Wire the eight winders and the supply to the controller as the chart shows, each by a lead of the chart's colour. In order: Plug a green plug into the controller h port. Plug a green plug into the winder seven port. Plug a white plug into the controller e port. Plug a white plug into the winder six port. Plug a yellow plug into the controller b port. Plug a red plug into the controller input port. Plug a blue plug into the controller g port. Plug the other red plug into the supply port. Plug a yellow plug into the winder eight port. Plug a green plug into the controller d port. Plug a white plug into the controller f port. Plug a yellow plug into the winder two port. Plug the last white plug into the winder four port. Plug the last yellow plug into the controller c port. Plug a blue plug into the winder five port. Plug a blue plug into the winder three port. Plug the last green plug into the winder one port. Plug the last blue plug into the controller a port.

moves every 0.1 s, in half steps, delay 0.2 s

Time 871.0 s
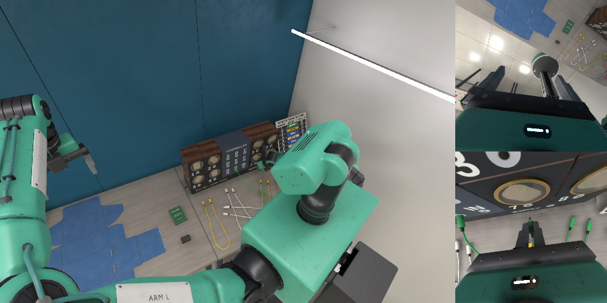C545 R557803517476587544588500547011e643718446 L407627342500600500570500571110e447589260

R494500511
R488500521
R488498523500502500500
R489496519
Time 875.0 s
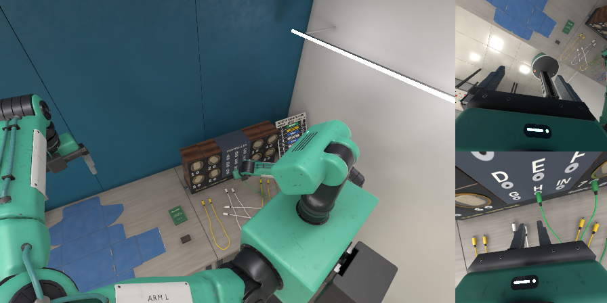C545 R518792484479586546591500541026e621733441 L406628342500600500570500571110e447589260

R496522492e488510492
R503512497e495504496
hold
hold
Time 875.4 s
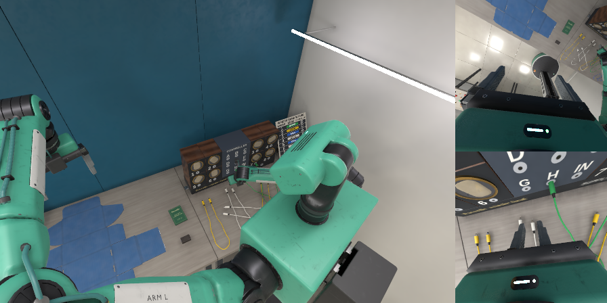C545 R515797482479586546591500541026e618736439 L406628342500600500570500571110e447589260

hold
R499502502500502500500
R499512504
R499536502
R502558501
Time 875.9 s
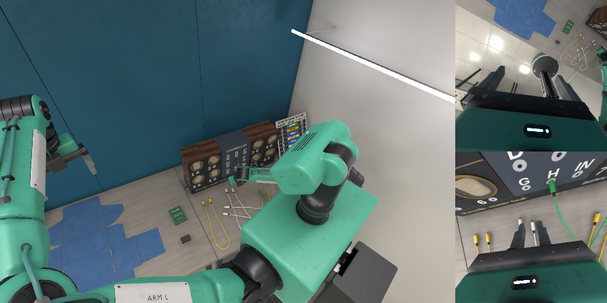C545 R515798482480586546591500541026e617736438 L406628342500600500570500571110e447589260

R503564499
R501562498
R503552499
R503544499
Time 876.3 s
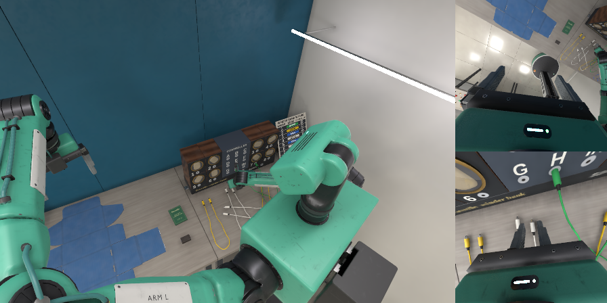C545 R515809482480586546591500541026e614739435 L406627342500600500570500571110e447589260

R502528501
R501516498e490500503
R501506498e494498504
hold
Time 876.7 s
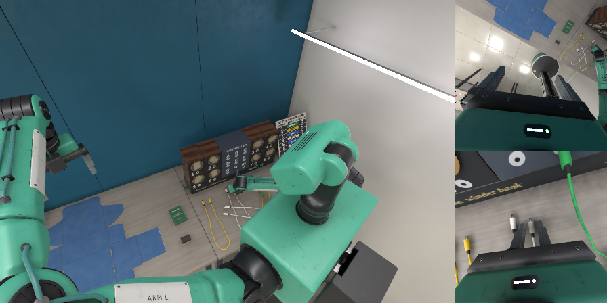C545 R514818482480586546591500541026e612741433 L406628342500600500570500571110e447589260

hold
hold
R503498497500500500474
R504498495
hold
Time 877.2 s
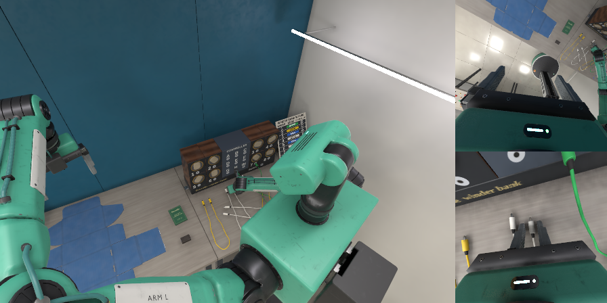C545 R514818482480586546591500541026e612741433 L406627342500600500570500571110e447589260

hold
hold
hold
hold
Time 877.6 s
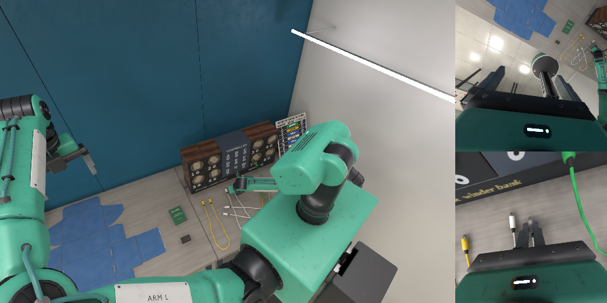C545 R515818482480586546591500541011e612741433 L406627342500600500570500571110e447589260

R502476501
R502450501
R504422501498498499500
R508408503498496499500
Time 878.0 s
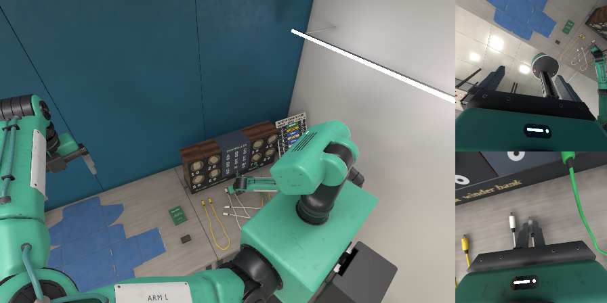C545 R515815482480586546591500541011e613740434 L406628342500600500570500571110e447589260

R516402510499494502500e534466535
R530406517500494500500e542460538
R546418531498494499500e551454537
R553432542498494499500e552452533
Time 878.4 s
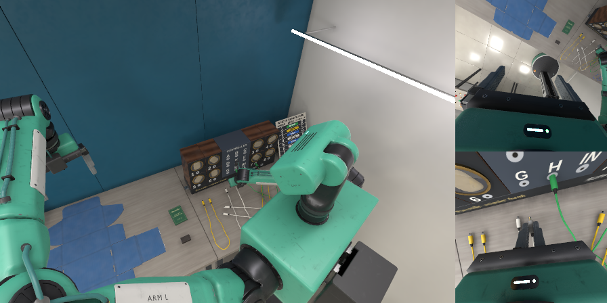C545 R517797483478586545590500543011e621733441 L406628342500600500570500571110e447589260

R541452557500494500500
R518470562500496500500
R500486553
R491496537
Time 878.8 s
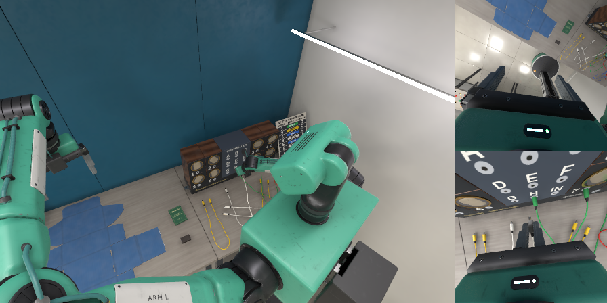C545 R526785493476587544588500547011e629725447 L407627342500600500570500571110e447589260

R492500516
hold
hold
hold
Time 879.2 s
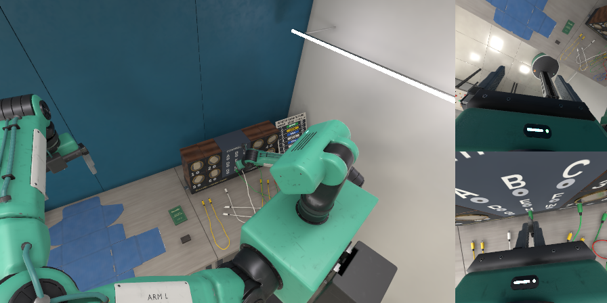C545 R524784499476587543588500547011e626725448 L406628342500600500570500571110e447589260

hold
hold
hold
hold
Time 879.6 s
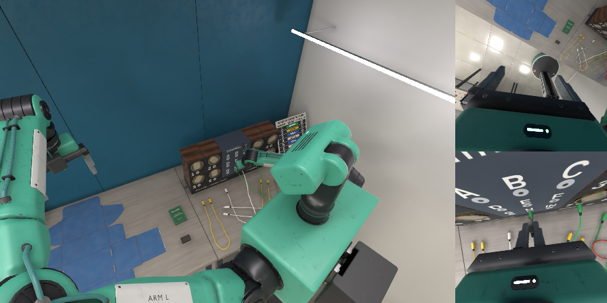C545 R525784499476587543588500547011e626725448 L406627342500600500570500571110e447589260

hold
hold
R495498509
R487500519
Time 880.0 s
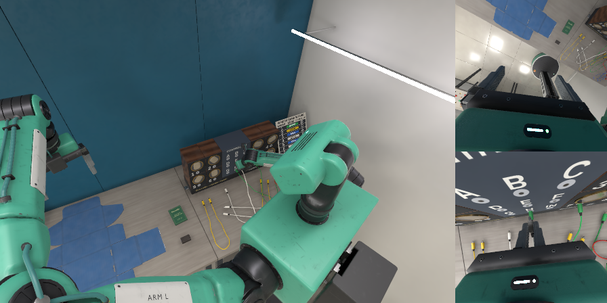C545 R524784499476587543588500547011e626725448 L406627342500600500570500571110e447589260

R486500523
R489500519502500501500
R491496518
R493496514
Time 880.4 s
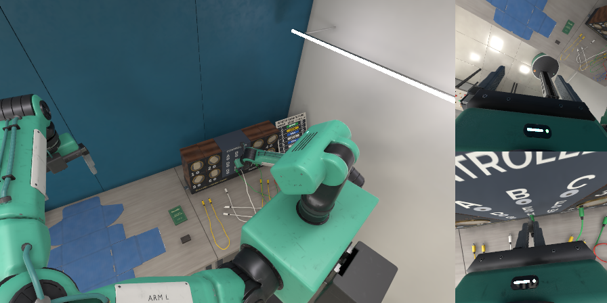C545 R522784503477587543588500547011e623725449 L406628342500600500570500571110e447589260

R495498513
R493498514
R492498516
R491498518
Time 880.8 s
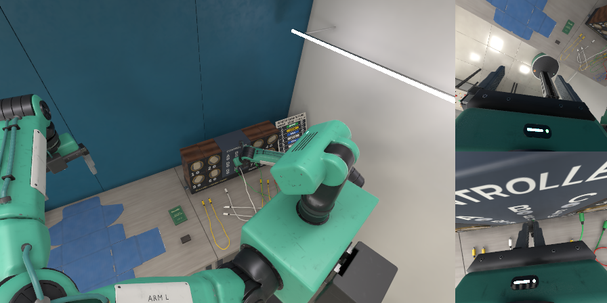C545 R521784505476587543588500548011e621725449 L407627342500600500570500571110e447589260

R491498518
hold
R497498508
R501498504
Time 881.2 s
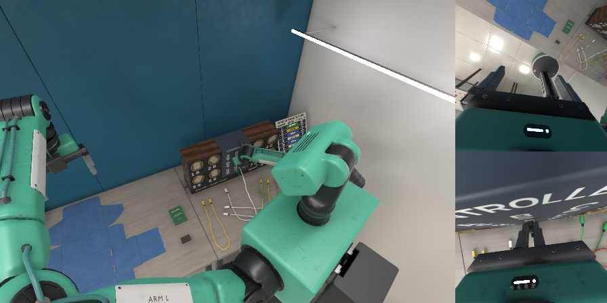C545 R520784507477588543588500547011e619725450 L406627342500600500570500571110e447589260

R502498501
R503498497
hold
hold
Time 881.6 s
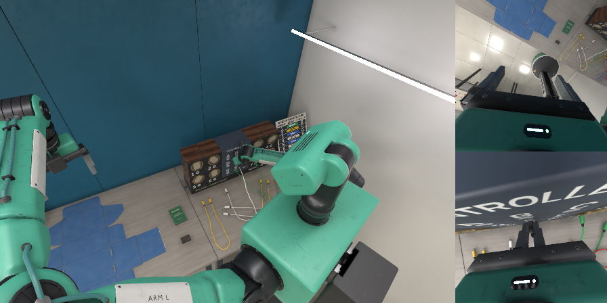C545 R520784507477587544588500547011e620725449 L406628342500600500570500571110e447589260

hold
hold
R501498496500500500515
hold
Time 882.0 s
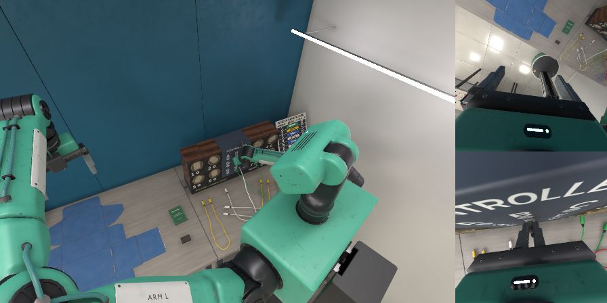C545 R520784507476587544588500547011e621725449 L406627342500600500570500571110e447589260

hold
hold
R503494499
R508480490
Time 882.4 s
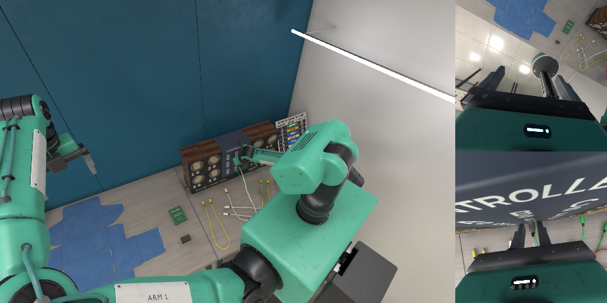C545 R520784506476587544588500547026e621725449 L406627342500600500570500571110e447589260

R510462478
R501448456500502500500
R488448438500506500500e497498503
R467468431500508500500
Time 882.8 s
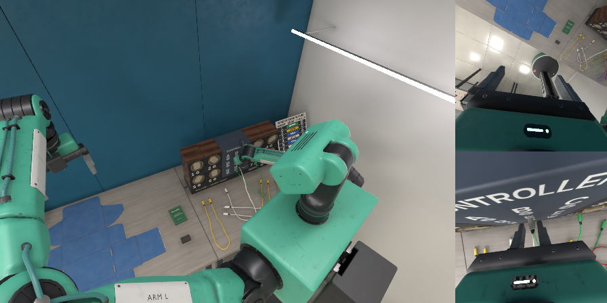C545 R521779503476587544588500547026e623724449 L406627342500600500570500571110e447589260

R448492433500510500500
R438514436500510500500
R440528441500510500500
R455544452500508500500
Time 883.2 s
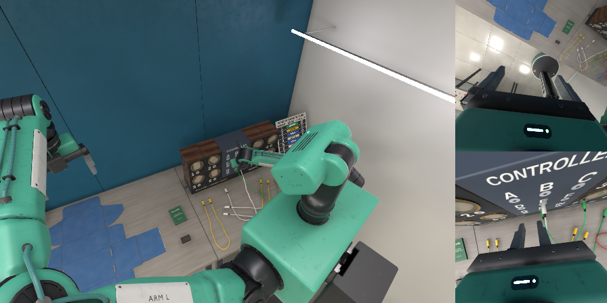C545 R513774490479587545591500542026e615729447 L406627342500600500570500571110e447589260

R472552467502508501500
R487548483
R498532495
R502514501
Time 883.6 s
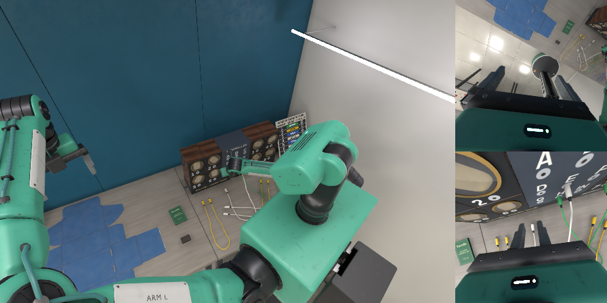C545 R504784481482586547593500536026e607735441 L406628342500600500570500571110e447589260

hold
hold
R503498499
R503504499
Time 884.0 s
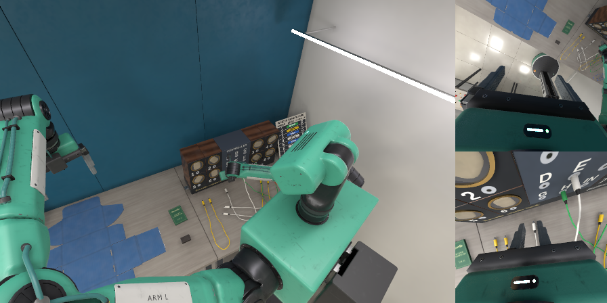C545 R504787481482586547593500536026e606736441 L406628342500600500570500571110e447589260

R500534506e490502499
R498568512498500499500e482508491
R498592512e476516483
R497596508e472518477
R501588504e474516478
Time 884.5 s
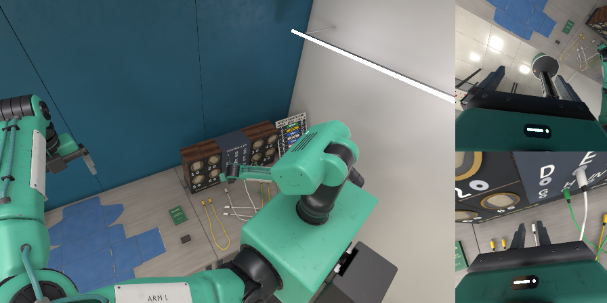C545 R503796483482587547593500536026e604737439 L406627342500600500570500571110e447589260

R503570499
R506542489
R509516482
R507508486
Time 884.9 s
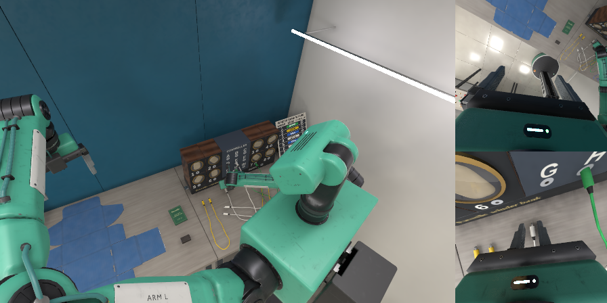C545 R503814484482587546593500536026e600740435 L406628342500600500570500571110e447589260

R504510495
R503516499
R502516501
R503510499
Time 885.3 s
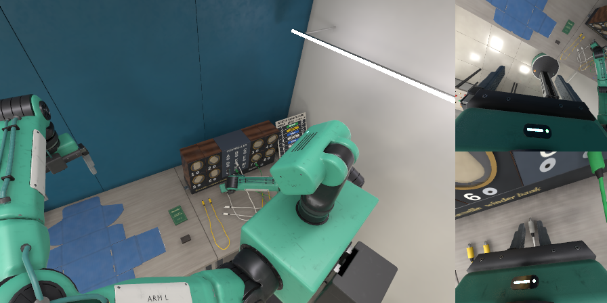C545 R504816481482587547593500536026e600741434 L406627342500600500570500571110e447589260

hold
R501498498
hold
R501498498500500500474
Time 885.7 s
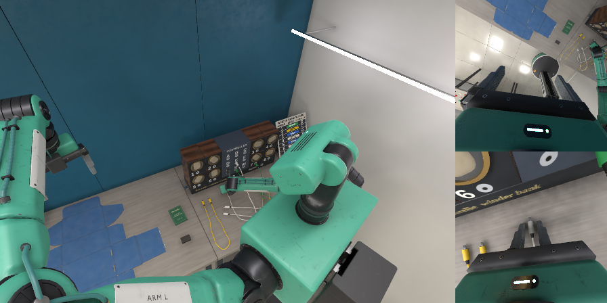C545 R504818481482587547593500536026e600742433 L406628342500600500570500571110e447589260

hold
R503500497
hold
hold
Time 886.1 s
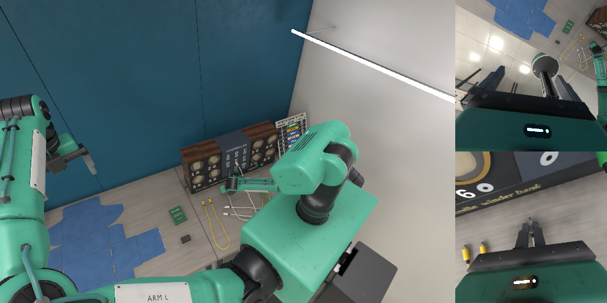C545 R504818481482587547593500536011e600742433 L406628342500600500570500571110e447589260

hold
hold
R503480499
R503456499
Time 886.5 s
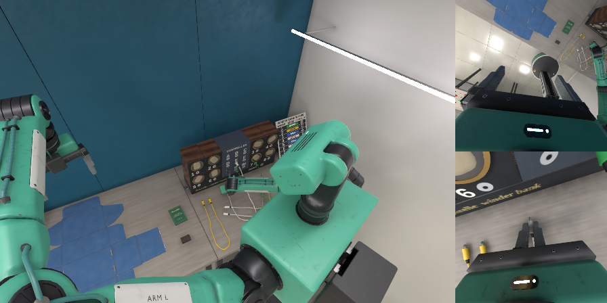C545 R504818481482587547593500536011e600742433 L406628342500600500570500571110e447589260

R502428501499498502500
R502412501500496500500e521478531
R502404501500494500500e520474535
R499406497500492500500e514474533
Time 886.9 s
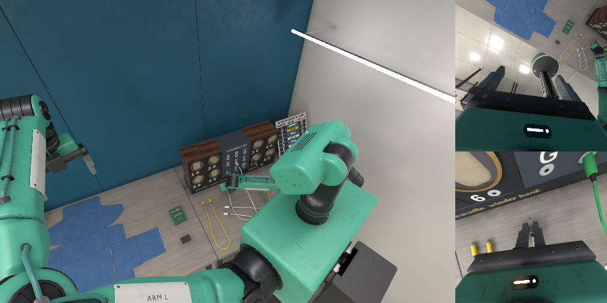C545 R504808481481587546593500537011e604739436 L406628342500600500570500571110e447589260

R487424483498490499500
R471450468498490499500
R463502466500492500500
R461546473500492500500
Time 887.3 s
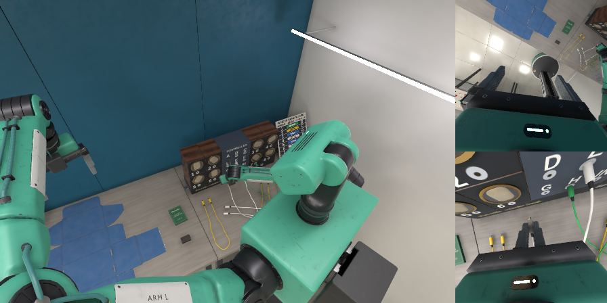C545 R502791479479587544590500543011e606736441 L406627342500600500570500571110e447589260

R466562501
R472552526499496502500
R482532534
R489514526
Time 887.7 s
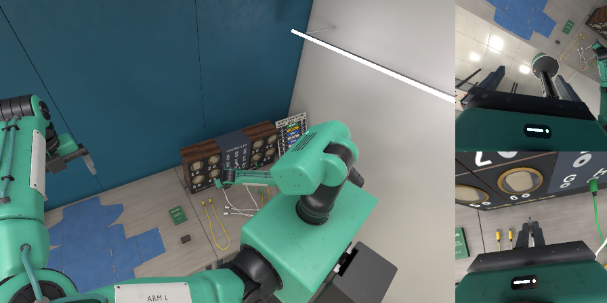C545 R494799477477587543589500546011e597738438 L406628342500600500570500571110e447589260

R495500515
hold
hold
hold
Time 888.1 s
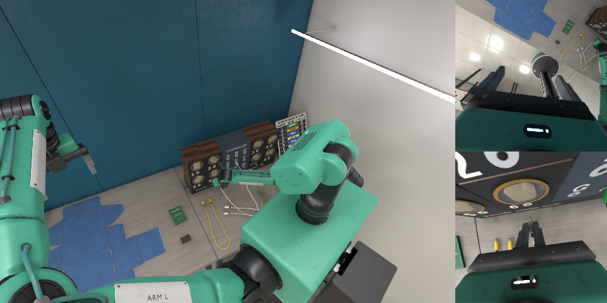C545 R491803481476587543588501547011e595738438 L406627342500600500570500571110e447589260

R495502513
R487504525500502500500
R486502527
R490498522
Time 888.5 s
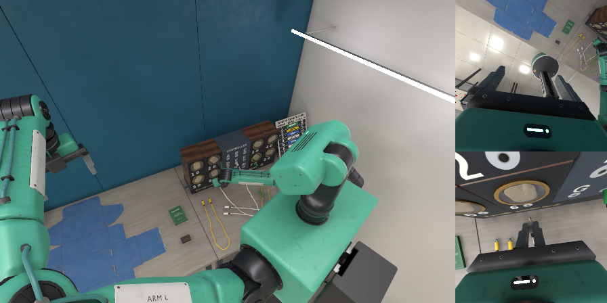C545 R491803483476587543588501547011e593737438 L406627342500600500570500571110e447589260

R494496517
R493496513
R495498513
R495498515
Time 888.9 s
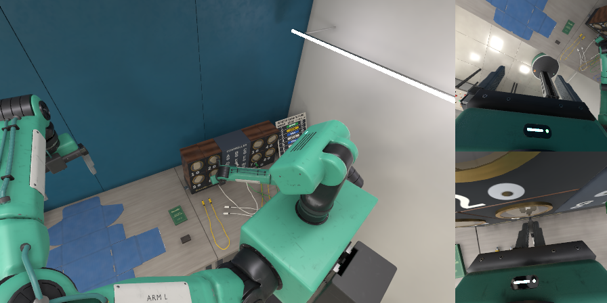C545 R488803487477587543588501547011e590736439 L406628342500600500570500571110e447589260

R493498519502500501500
R491498518
R493498519
hold
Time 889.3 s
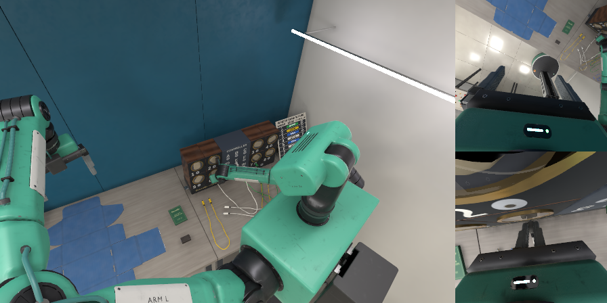C545 R487803488477588542588500547011e587736439 L406627341500600500570500571110e447589260

R499498508
R501498504
R504498501e502498505
R505498498
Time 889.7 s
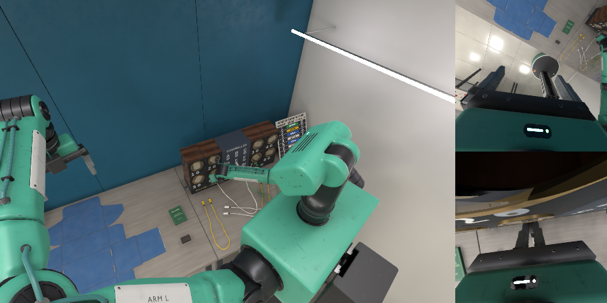C545 R487803489477588543588500547011e587736439 L406628342500600500570500571110e447589260

hold
hold
hold
hold
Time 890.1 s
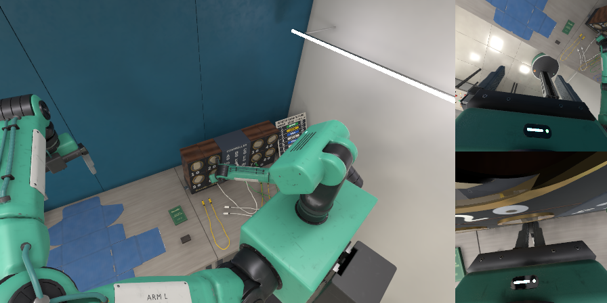C545 R487803489477587543588501547011e589736440 L406628342500600500570500571110e447589260

R503498497500500500511
hold
hold
hold
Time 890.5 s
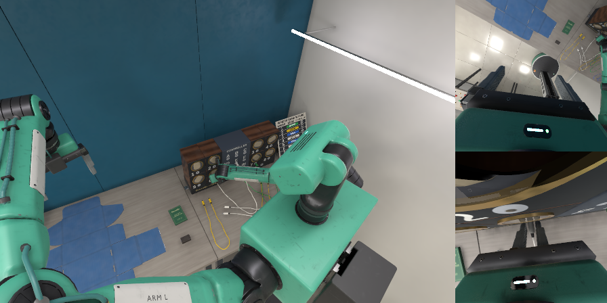C545 R487803489476587543588501547022e589736440 L406627342500600500570500571110e447589259

R503494499
R508476490
R514452479
R520424469500504500500
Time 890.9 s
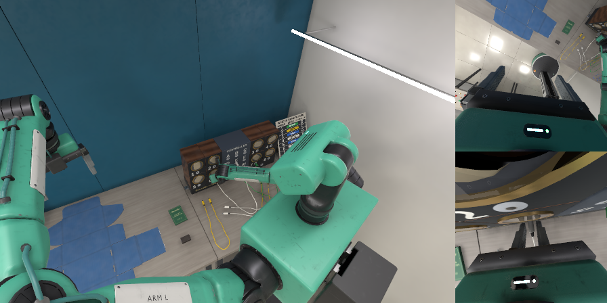C545 R488802488477587543588501547022e590736440 L406628342500600500570500571110e447589260

R526404463500508500500
R533398461500510500500e531490515
R544404467500514500500e533488516
R565426489500516500500
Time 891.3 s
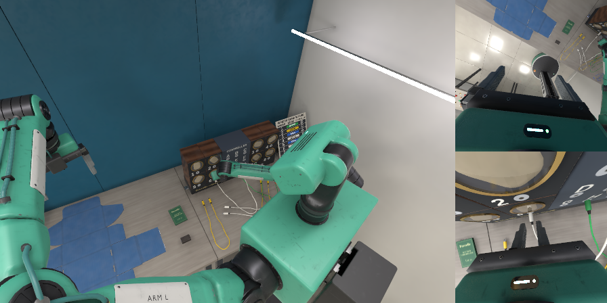C545 R492784481478587544590501543022e597735442 L406627342500600500570500571110e447589260

R590450511501516498500
R606476531501518498500
R611494541500518500500
R610504543498518499500e582476508
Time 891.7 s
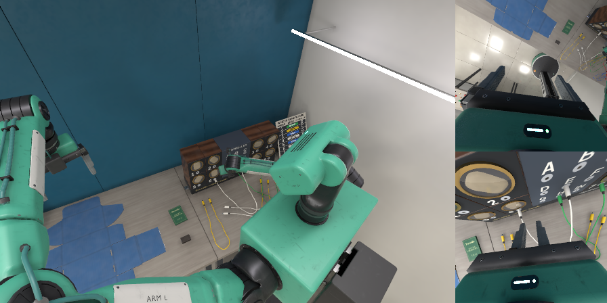C545 R509773481484587547595500532022e611732445 L406628342500600500570500571110e447589260

R607504544500520500500e580472507
R607502544501520498500
R607504544501518498500
R607504544500518500500
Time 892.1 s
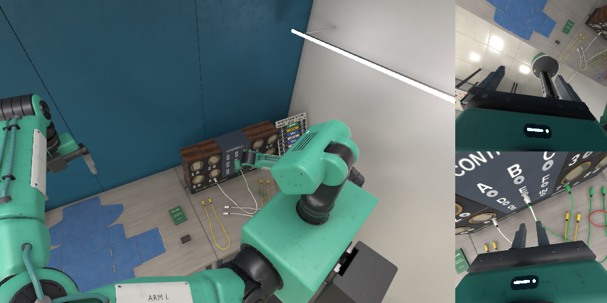C545 R531774490490587548598500519022e629726445 L406627342500600500570500571110e447589260

R608508543500518500500
R599526539500516500500
R586550533500514500500e545478493
R555572519500512500500
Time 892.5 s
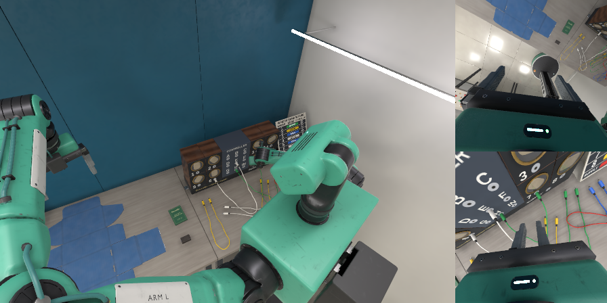C545 R553776499496587549600500507022e644719444 L406627342500600500570500571110e447589260

R526578509501508498500
R506566500501506498500
R503542499
R501518498
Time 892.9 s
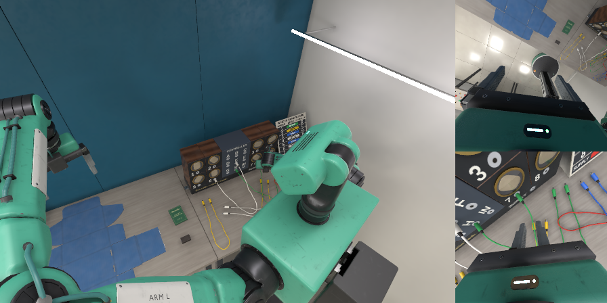C545 R561792502500587549600500500022e645722441 L406627342500600500570500571110e447589260

hold
hold
hold
R477504498499498502504
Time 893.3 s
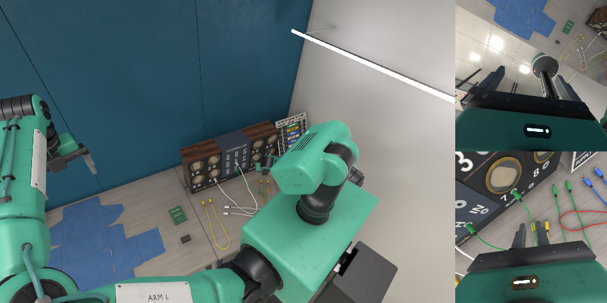C545 R561794502501587549600500500022e644723440 L406627342500600500570500571110e447589260

R456510497501498503500
R454512498502498501500
R468520499
R484548498
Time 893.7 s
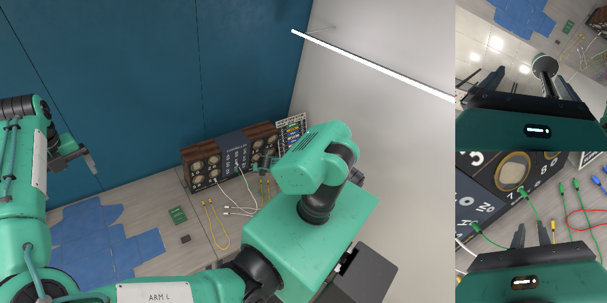C545 R554796502499587550600500501026e639727440 L406627342500600500570500571110e447589260

R494578498502500501500
R501582498e472526484
R505568498
R519538500
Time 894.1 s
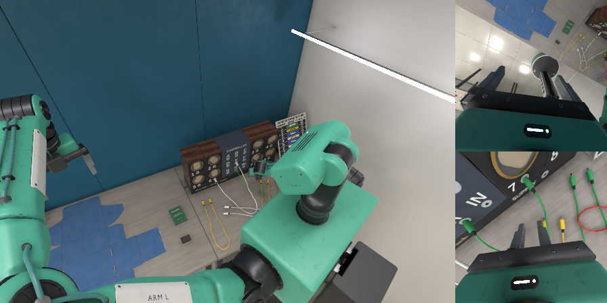C545 R551810502499586550600500501026e633733437 L406627342500600500570500571110e447589260

R532516499
R542500500
R541500498
R527504501
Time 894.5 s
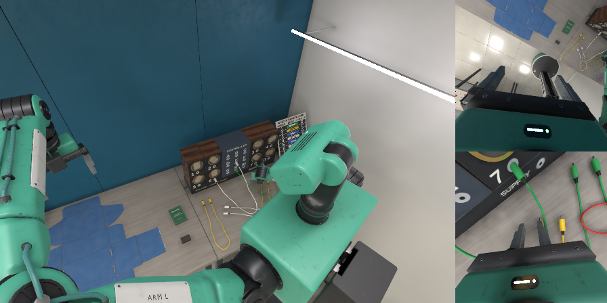C545 R557815502499586550600500501026e635732436 L406628342500600500570500571110e447589260

R509512499
R500516500
R500516500
R501510498
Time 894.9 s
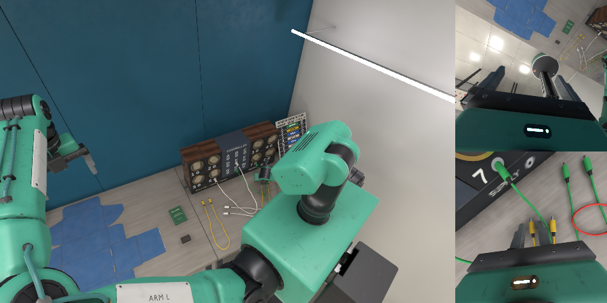C545 R560817502499586551600500501026e637732435 L406627342500600500570500571110e447589260

hold
hold
hold
R501498496500500500474
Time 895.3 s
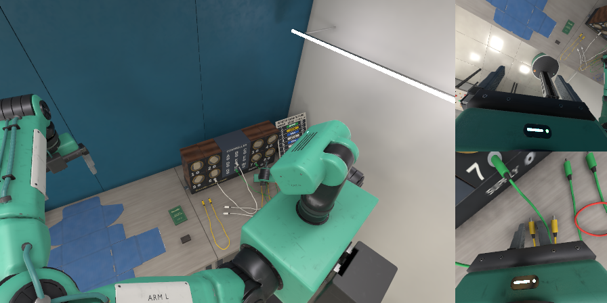C545 R560819502499586551600500501026e636733434 L406627342500600500570500571110e447589260

R502498494
hold
hold
hold
